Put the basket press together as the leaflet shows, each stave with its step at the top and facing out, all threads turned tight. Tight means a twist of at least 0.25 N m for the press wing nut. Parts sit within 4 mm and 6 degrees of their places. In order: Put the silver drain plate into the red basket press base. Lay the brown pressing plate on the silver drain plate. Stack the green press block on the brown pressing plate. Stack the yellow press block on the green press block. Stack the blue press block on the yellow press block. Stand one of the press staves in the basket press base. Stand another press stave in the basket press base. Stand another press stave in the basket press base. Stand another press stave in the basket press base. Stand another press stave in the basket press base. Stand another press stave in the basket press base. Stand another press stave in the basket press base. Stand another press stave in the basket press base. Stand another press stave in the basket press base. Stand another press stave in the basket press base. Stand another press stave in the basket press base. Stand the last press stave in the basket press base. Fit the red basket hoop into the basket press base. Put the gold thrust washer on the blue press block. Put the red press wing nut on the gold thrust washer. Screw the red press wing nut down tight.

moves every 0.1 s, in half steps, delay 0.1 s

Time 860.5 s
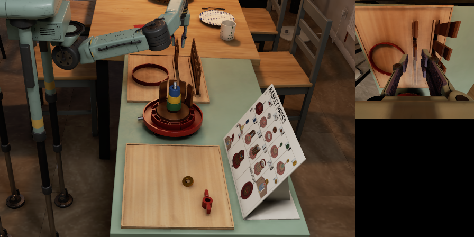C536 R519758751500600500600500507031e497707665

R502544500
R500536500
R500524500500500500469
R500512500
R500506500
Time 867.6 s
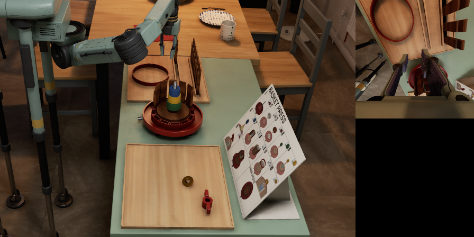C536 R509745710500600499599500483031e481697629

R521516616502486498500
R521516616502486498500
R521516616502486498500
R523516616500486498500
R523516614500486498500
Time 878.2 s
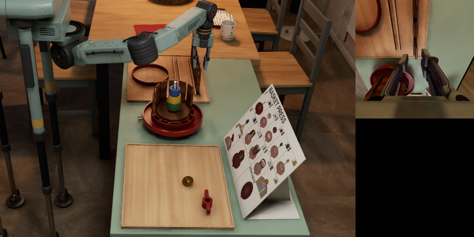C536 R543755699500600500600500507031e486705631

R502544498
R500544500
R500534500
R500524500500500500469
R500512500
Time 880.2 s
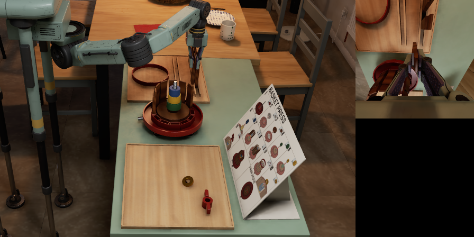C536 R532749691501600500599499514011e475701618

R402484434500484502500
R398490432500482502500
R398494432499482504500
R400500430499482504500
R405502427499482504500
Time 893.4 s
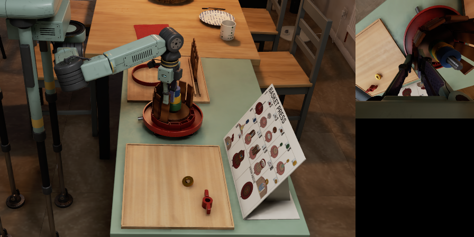C536 R510751626500600500542500591011e430708588

R500510500
R500500500500500500500
hold
hold
hold
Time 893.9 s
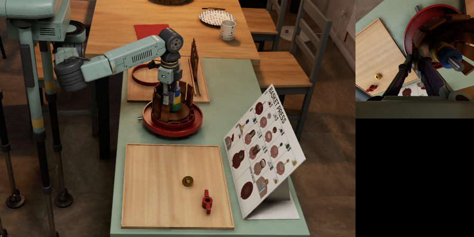C536 R510752626501600499542500591011e430708587

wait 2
R498490500502500502500
R498482500
R500480500
R500482500
R500488500
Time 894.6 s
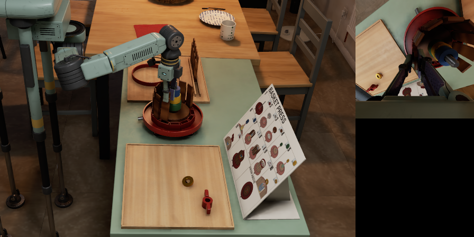C536 R510748626500600500542500591011e430707588

hold
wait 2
R502502498
R504506497
R504508499
R502508500
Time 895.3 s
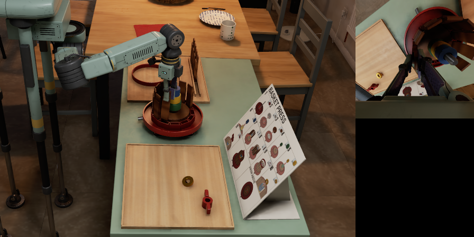C536 R510748625500600500542500591011e431707588

hold
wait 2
R500500500
R500504500
R500508500
R500510500
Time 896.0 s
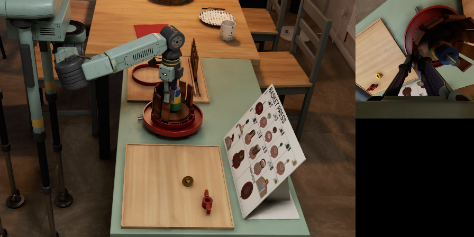C536 R510750626500600500542500591011e431708588

R500510500
R500510500
R500510500
R500510500
R500512500
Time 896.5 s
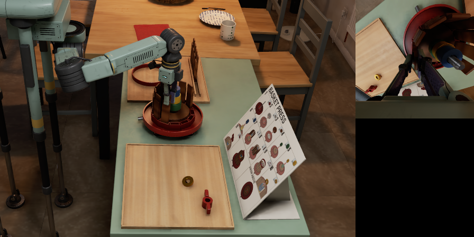C536 R510752626500600500542500591011e430709587

R498512500
R498510500
R500510500
R500510500
R500510500
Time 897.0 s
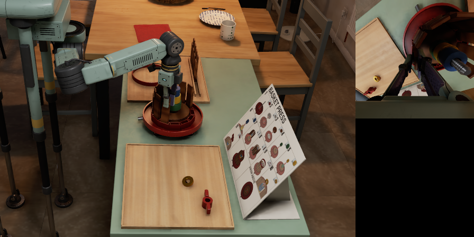C536 R510756626500600500542500591011e430711587

R500510500
R500510500
R500510500
R500510500
R500500500
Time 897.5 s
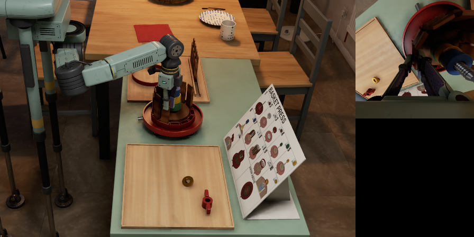C536 R510758626500600500542500591011e430712587

hold
hold
hold
hold
hold
R500498500500500500520
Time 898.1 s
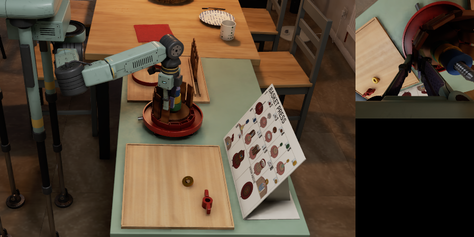C536 R510758626500600500542500591011e430711587

R500496500
R500496500
hold
hold
hold
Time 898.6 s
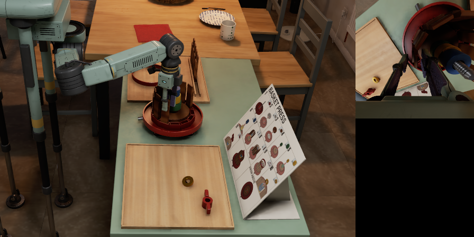C536 R510757626500600500542500591031e430711587

hold
hold
R500488500
R500472500
R500448502
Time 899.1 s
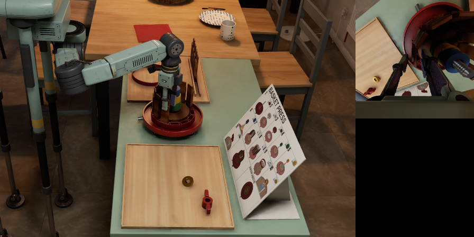C536 R510754626500600500542500591031e430710587

R501426506500502500500
R507418521500506500500
R513418540500512500500
R520426565500520500500
R529444589500528500500
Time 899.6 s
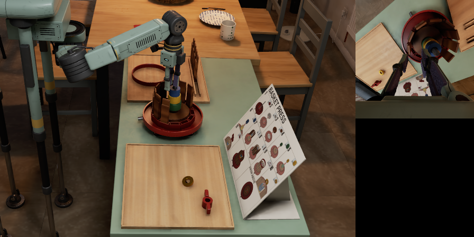C536 R513733634500600500550500587031e436698593

R532476605500532500500e558450548
R534508611500534500500e569478543
R535524614500534500500e579502541
R537532614502534500500e581508545
R537534614502534498500e584520548
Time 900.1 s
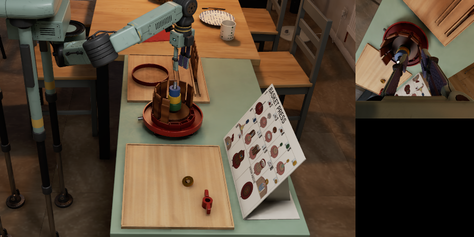C536 R522734664499600500575501567031e456692606

R534532611500534498500e579516555
R535534614500536498500e578514563
R536532612502534498500e578524567
R534534611502534498500e571520574
R535534614502534498500
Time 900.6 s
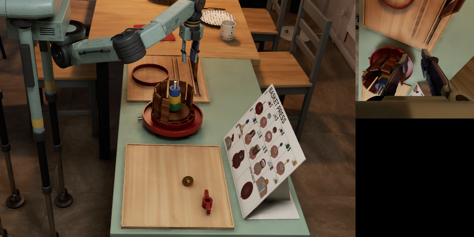C536 R532743695499600500592501539031e478697624

R536532612500534498500
R534532607500534498500
R530528595502530498500
R524524578502524498500
R517516551500516498500
